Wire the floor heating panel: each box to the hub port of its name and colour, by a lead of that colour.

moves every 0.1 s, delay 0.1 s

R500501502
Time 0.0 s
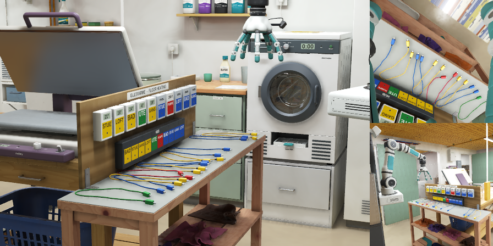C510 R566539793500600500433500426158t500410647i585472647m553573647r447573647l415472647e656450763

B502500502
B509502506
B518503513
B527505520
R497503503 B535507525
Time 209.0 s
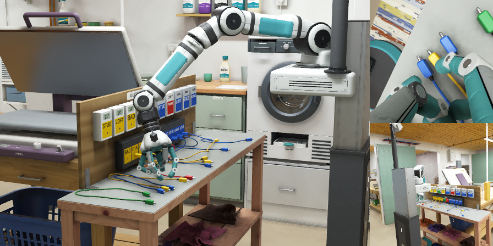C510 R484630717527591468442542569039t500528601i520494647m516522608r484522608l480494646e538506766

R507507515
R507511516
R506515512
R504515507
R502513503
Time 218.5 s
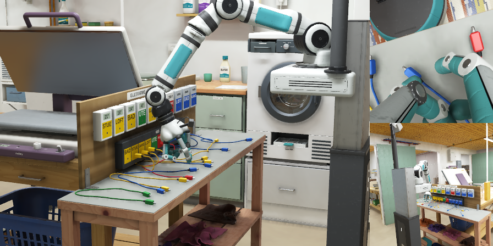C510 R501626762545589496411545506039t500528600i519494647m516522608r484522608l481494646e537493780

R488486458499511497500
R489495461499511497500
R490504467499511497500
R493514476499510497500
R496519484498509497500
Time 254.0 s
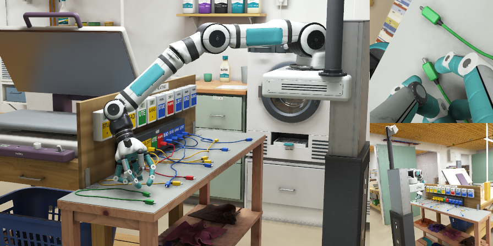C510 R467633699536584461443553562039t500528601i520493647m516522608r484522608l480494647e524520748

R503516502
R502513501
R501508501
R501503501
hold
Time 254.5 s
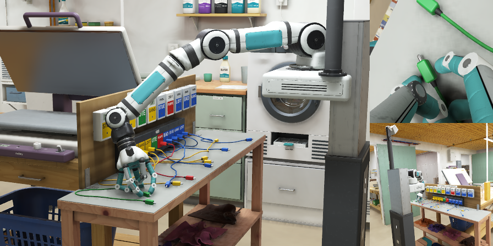C510 R468639700536585461442553562039t500528600i520493647m516522608r484522608l481493647e524525748

Rl500501499
hold
Rl500501499
Ri492503500l508503500
Ri484505491l516505491
Ri484506491l516505490
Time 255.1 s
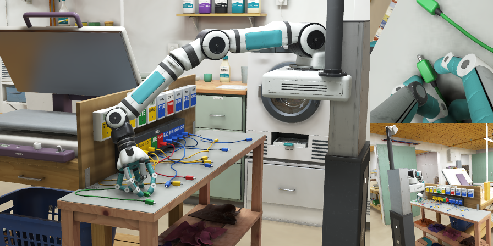C510 R468639700536585461442553562039t500528600i516494647m516522608r484522608l484495646e524526748

Ri488504492l512503492
Ri489501494l511500494
Rl510499495
hold
hold
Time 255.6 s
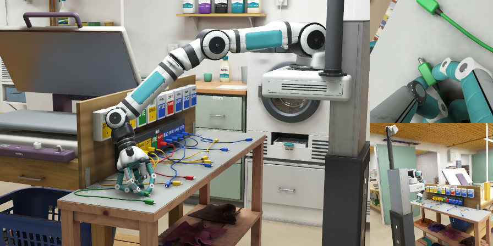C510 R468639700536585461442553562039t500528601i513497644m516522608r484522608l488498643e524526748

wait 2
Ri507498500l492497500
Ri508498500
Ri508498500l492498500
Ri507497501l492497500
Ri502498502l497498502
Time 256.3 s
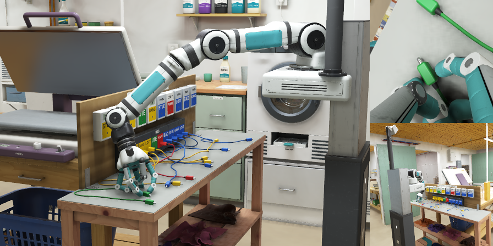C510 R468639700536585461442553562039t500528600i519496644m516522608r484522608l481495643e524525748

Ri499499502l501499503
Rl504500502
Ri498500501l503500501
Rl502500501
hold
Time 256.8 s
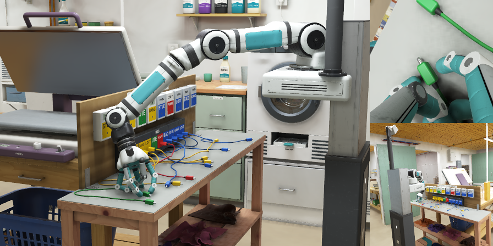C510 R468639700536585461442553562039t500528600i520494647m516522608r484522608l480494646e524525748

Ri499500500
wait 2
R500500501501497500500
R499500503501495501500
R499500502501496501500
hold
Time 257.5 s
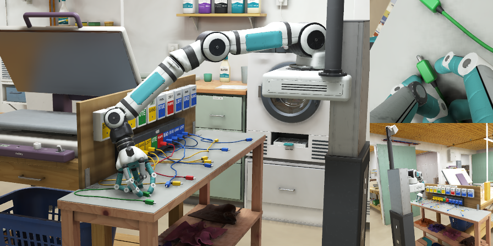C510 R467639701537586464439552560039t500528601i519494646m516522608r484522608l481493647e524527748

hold
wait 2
R502500500
hold
R502500500
hold
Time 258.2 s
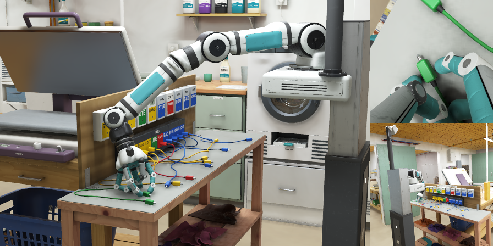C510 R467639701537586464438551560039t500528600i519494646m516522608r484522608l481493647e524528748

hold
Ri489504497l511504497
Ri484505491l516506491
Ri484505490l516506490
Ri484504489l516505489
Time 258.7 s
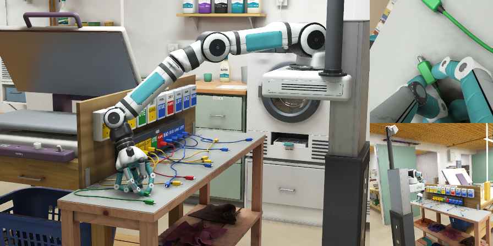C510 R468639701537586464438552560039t500528600i513497644m516522608r484522608l487497644e524527748

Ri484502489l517502489
Ri483500489l517500489
hold
hold
Ri484501490l517501489
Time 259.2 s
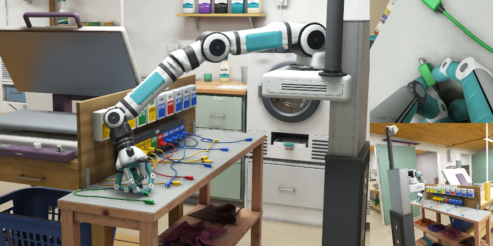C510 R468639701537586464438552560039t500528601i512498643m516522608r484522608l488498643e525527748

hold
hold
R498495501501497502500
R494490502503494505500
R492486502505489507500
R492484503505485508500
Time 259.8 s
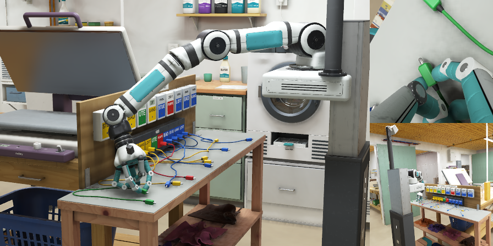C510 R466637701535588469433547557039t500528600i512498643m516522608r484522608l488498643e525526747

R492482503504483508500
R492479503503482507500
R493477504503482507500
R494475506502482506500
R496473509501481505500
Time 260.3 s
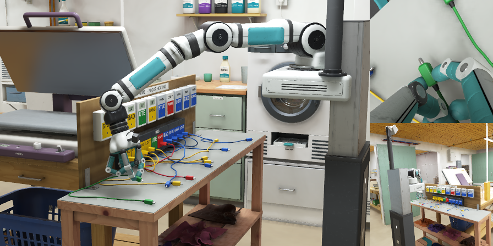C510 R461626703530594485412533534039t500528601i512498643m516522608r484522608l488498643e526519744

R497473513500481505500
R499473516499481505500
R501474519499481504500
R502474521499481503500
R503475523499481502500
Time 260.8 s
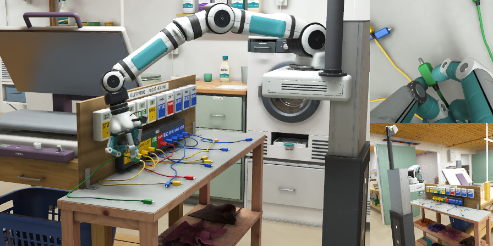C510 R459612711525597494403525501039t500528600i512498643m516522608r484522608l488498643e527504745

R505477526499480501500
R507479528499480501500
R508482530499481501500
R509485531499481500500
R510488532500481500500
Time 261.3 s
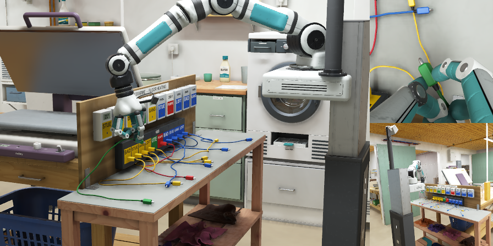C510 R462601726524597501409523466039t500528600i512498643m516522608r484522608l488498643e531489750

R512491533500481499500
R514495534500480499500
R514499535500480499500
R515500535500481498500
R516501535500481498500
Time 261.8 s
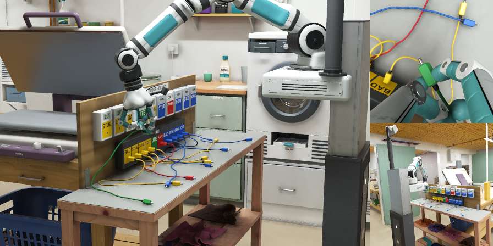C510 R468597744523597509427523435039t500528600i512498643m516522608r484522608l488498643e534479756

R517500536501481498500
R517500536501481498500
R517501535502481497500
R517502535502480498500
R517504535502480498500
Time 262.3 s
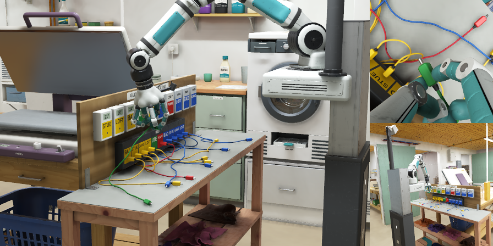C510 R476598763523596518456527415039t500528600i512498643m516522608r484522608l488498643e537472763

R517505535503481498500
R517508534503481498500
R516509533503481498500
R515511532504481498500
R514513531504481499500
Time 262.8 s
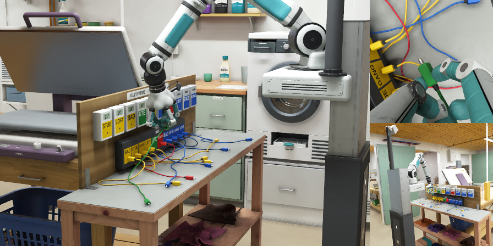C510 R484601782518594530490532406039t500528601i512498643m516522608r484522608l488498643e540467768

R512514530504481499500
R511515529504481500500
R509516528504481500500
R508516527504481500500
R506516526505481500500
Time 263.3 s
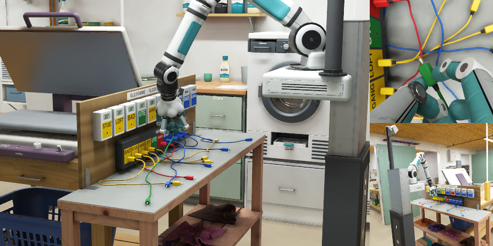C510 R489609797506591541523538411039t500528600i512498643m516522608r484522608l488498643e540467772

R505517524505481501500
R503517522505481501500
R502517520504481501500
R500516518504481502500
R498515516505481502500
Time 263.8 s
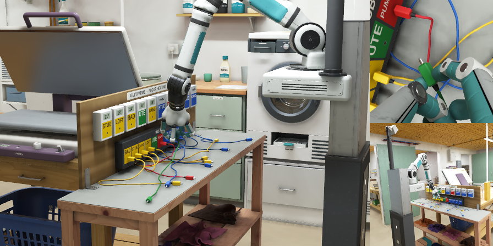C510 R490618809490588547552545427039t500528601i512498643m516522608r484522608l488498643e538470777

R496514513505481502500
R495513511504480503500
R493512508504480503500
R491510507504481503500
R491509507504481503500
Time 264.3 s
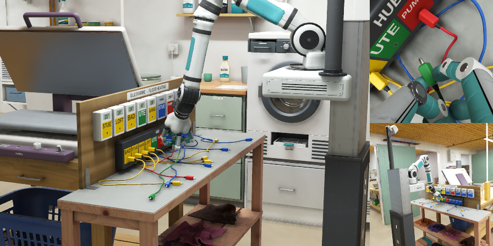C510 R486625815470583547571552453039t500528600i512498643m516522608r484522608l488498643e534475782

R490507507503480504500
R490505506502481504500
R491503506502484503500
R495502504502490502500
hold
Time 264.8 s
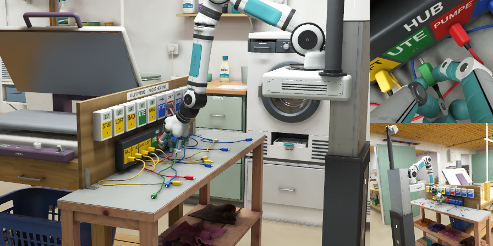C510 R480627818452579539579558480039t500528601i512498643m516522608r484522608l488498643e533479789

R501500500500499501500
hold
hold
hold
hold
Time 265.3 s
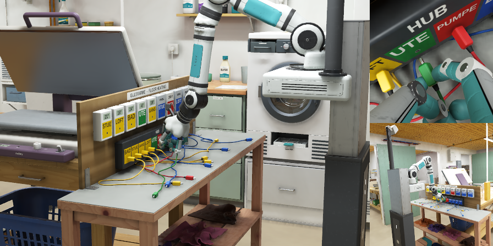C510 R480627818451578538579559481039t500528600i512498643m516522608r484522608l488498643e533480790

R499502502501501502500
R497504503501501504500
R496504503501501503500
R495501503
R495500502
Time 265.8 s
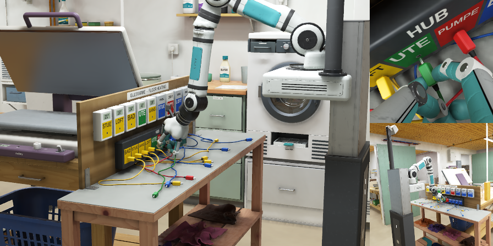C510 R478628819448576540576562481039t500528600i512498643m516522608r484522608l488498643e532482790

R496499502
R495499503
R493498504
R491498505
R490498505
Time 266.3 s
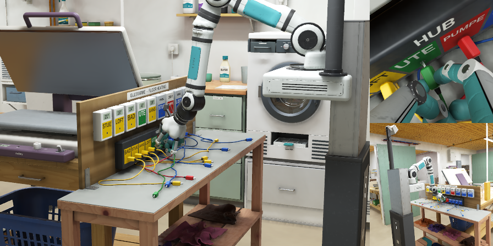C510 R476628820449576540577561481039t500528600i512503641m516522608r484522608l488502642e532482790

hold
R497500502
hold
hold
R502501501
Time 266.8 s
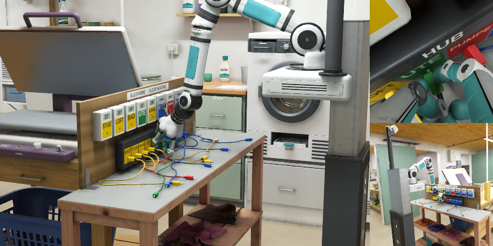C510 R473627821449576540577562481039t500528600i512501642m516522608r484522608l488501642e532482790

R503503501
hold
hold
hold
Ri508497500l492497500
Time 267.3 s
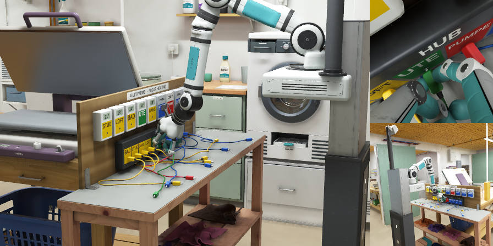C510 R474628821448576540576562481039t500528601i512499642m516522608r484522608l488500643e531483791

hold
Ri508497500l493496500
Ri508496500l492496500
Ri504497503l496497502
Ri500498503l500498503
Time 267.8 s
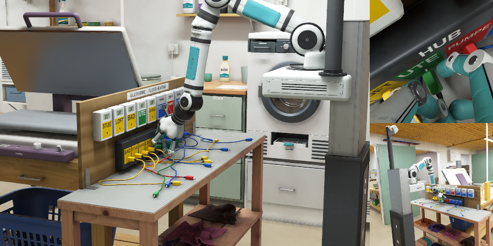C510 R474628821448576540576562481039t500528600i521495642m516522608r484522608l478496642e531483791

Ri496500502l504499502
Ri497500502l503499502
hold
hold
R507502498l501500501
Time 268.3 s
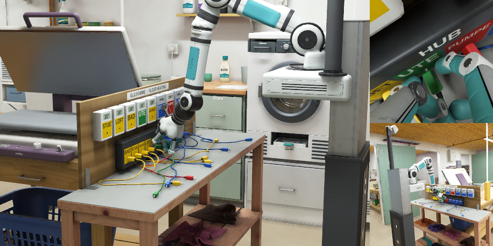C510 R474628821448576540576562481039t500528601i520494646m516522608r484522608l480494646e531483791

R513503495500499500500
R515502494
R513502495500499500500
R508502498
hold
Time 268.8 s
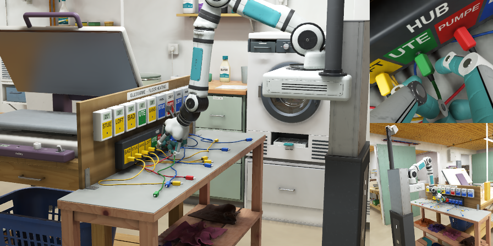C510 R479629818448576539577562482039t500528600i519494646m516522608r484522608l481494647e532482790

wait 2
R501500500
hold
Ri492502500l509503499
hold
Ri491503498l510503498
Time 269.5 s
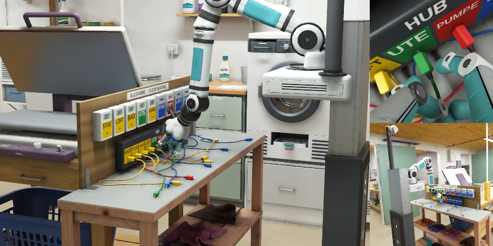C510 R480629818448576539577562482039t500528600i518494647m516522608r484522608l482494647e532482790

Ri488504496l512504495
Ri488504495l510503495
Ri488504494l513504493
Ri486503493l515503491
Rl516502490
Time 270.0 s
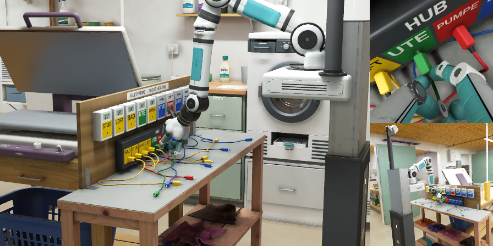C510 R479629818448576539577562482039t500528600i509498646m516522608r484522608l491498645e532482790

Rl517501489
Ri487502492l518500489
Rl518499489
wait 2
R499499502
R497498503
R495497503
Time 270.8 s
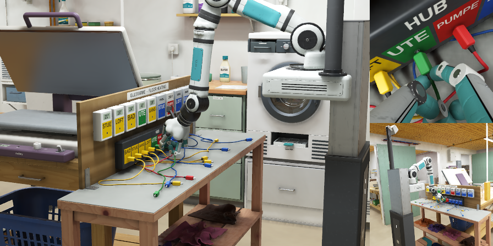C510 R479629818448576539577561482039t500528600i509499646m516522608r484522608l492499645e532482790

R494498503
R493498504
R491498504
R490497504
R491497504l510497495
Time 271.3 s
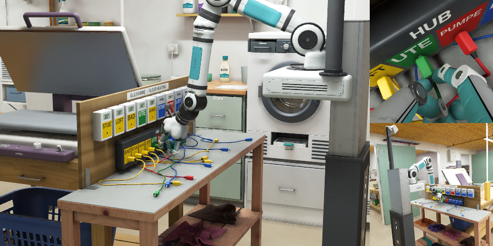C510 R478628819449576539577561482039t500528600i509502645m516522608r484522608l492502645e532482790

Rl515493492
Rl519493489
R494499503l519493489
hold
Rl519493488
R498499502
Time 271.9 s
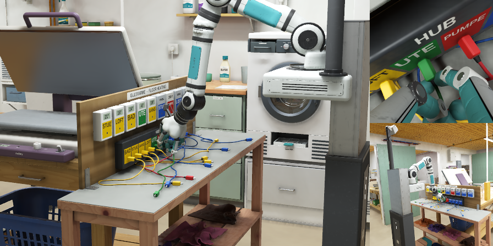C510 R477628819449577539577561482039t500528601i509506644m516522608r484522608l492506644e532482790

R501500501
R504501500
R506501499
hold
R503500500
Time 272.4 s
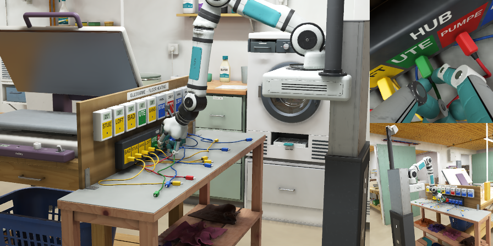C510 R478628819448576539577561482039t500528600i508501645m516522608r484522608l492501645e532482790

hold
hold
Ri508498501l492498501
hold
Ri508498501l492498500
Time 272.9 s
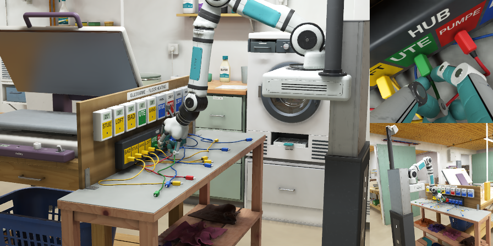C510 R478628819448576539577562482039t500528601i511499645m516522608r484522608l489499645e532482790

Ri508497500l492497500
Ri506496500l494496501
Ri503497500l497497501
Ri501498501l499498501
Ri500499501l500499501
hold
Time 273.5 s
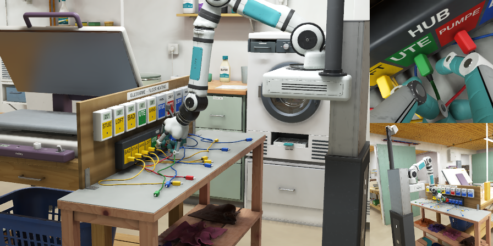C510 R478628819448576539577562482039t500528600i520495646m516522608r484522608l480494646e532482790

hold
R507496498500501500500
R513491495499504500500
R513490494499510500500
R510492494499516500500
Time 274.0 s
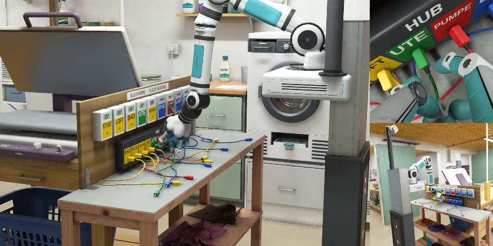C510 R482626818450576541576561479039t500528600i520494647m516522608r484522608l480494646e533480789

R509494493499519500500
R509495493499520500500
R509495493498520500500
R509495492498519499500
R510495492499519499500
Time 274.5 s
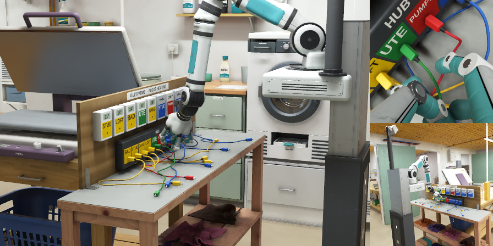C510 R486622814466578553564560452039t500528601i520494647m516522608r484522608l480494646e533476780

R509496492499520500500
R509496491498520500500
R508496490498520500500
R508496490499520500500
R508497489499520500500
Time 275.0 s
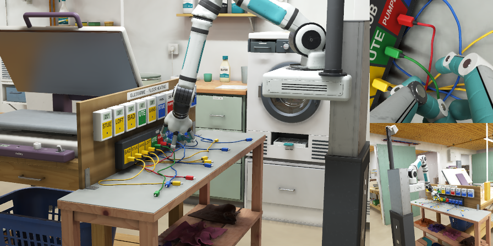C510 R491620809487579560543559431039t500528600i520494647m516522608r484522608l480494646e534475773

R508498489499520500500
R507498489498520501500
R506498488498520501500
R506497487499519501500
R506498486499519500500
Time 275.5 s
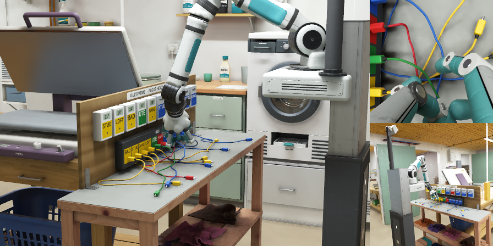C510 R494618802508581559514557419039t500528601i520494647m516522608r484522608l480494646e533476769

R505498485499520501500
R504499485499520501500
R504499484499519501500
R504499483499519501500
R503499483499520501500
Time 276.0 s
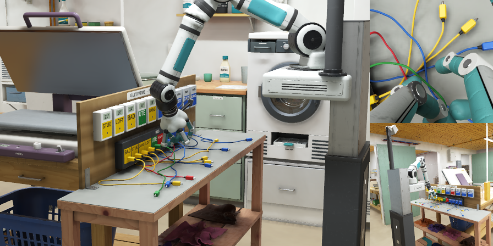C510 R497617793527582551484556419039t500528600i520494647m516522608r484522608l480494646e532479767

R502499482499520501500
R502500481499520501500
R502500480499519501500
R501500480499519502500
R501500480499519502500
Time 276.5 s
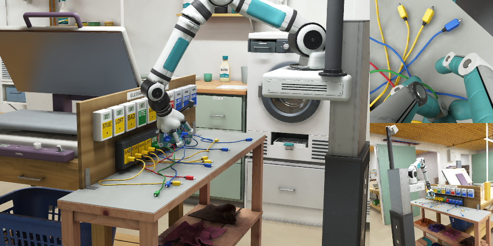C510 R498617783541583538455555429039t500528601i520494647m516522608r484522608l480494646e531482766

R501500479499520501500
R500500478500520501500
R499501477500520501500
R499501477499519502500
R498501477499519502500
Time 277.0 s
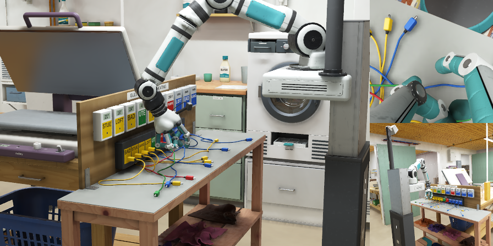C510 R497617770550584521431553450039t500528600i520494647m516522608r484522608l480494646e529484765

R498501477500520501500
R498501476500520501500
R497501475500520502500
R497501475500519502500
R497502475500519501500
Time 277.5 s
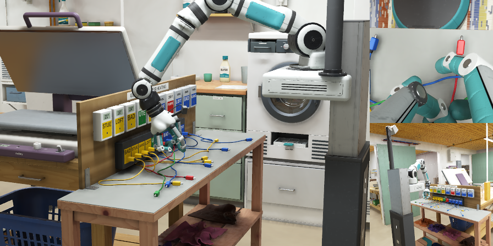C510 R496617756552586503417551479039t500528600i520494647m516522608r484522608l480494646e529486764

R496502475500520501500
R496502474501520501500
R496502474501519501500
R496503474500519501500
R495503475500520501500
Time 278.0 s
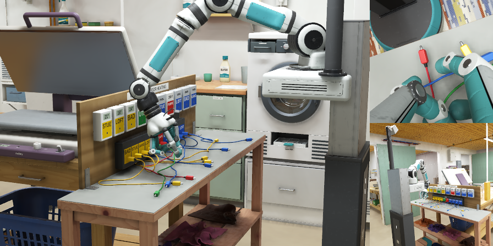C510 R493618741548587486414550510039t500528600i520494647m516522608r484522608l480494646e529487761

R495503475501520501500
R494503475501519501500
R494503475501519501500
R494503476501520501500
R495503477500520501500
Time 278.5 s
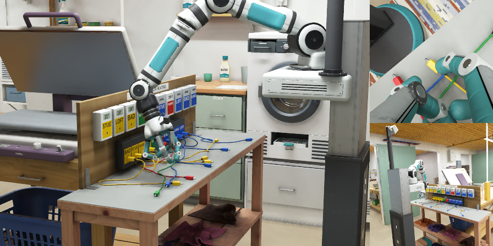C510 R489620727539588472423548542039t500528600i520494647m516522608r484522608l480494646e529488758

R495504477500519501500
R494504478501519501500
R494505479501520500500
R494505480501520500500
R495505481501519500500
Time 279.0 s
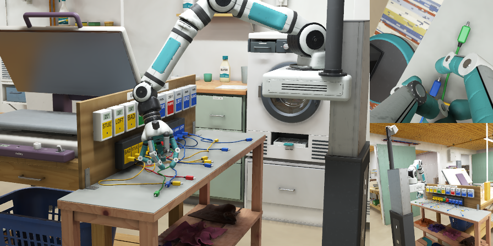C510 R485622715527588462443547567039t500528601i520494647m516522608r484522608l480494646e530487755

R494505482501519501500
R494505483501520500500
R495505485501520500500
R495506487501519500500
R496507488501519500500
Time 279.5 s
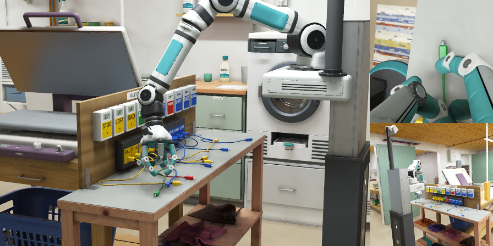C510 R480624705512589457471545585039t500528600i520494647m516522608r484522608l480494646e531487751

R496507489501520500500
R496507492501520500500
R497507495501519499500
R498507497501518499500
R498507499501516500500
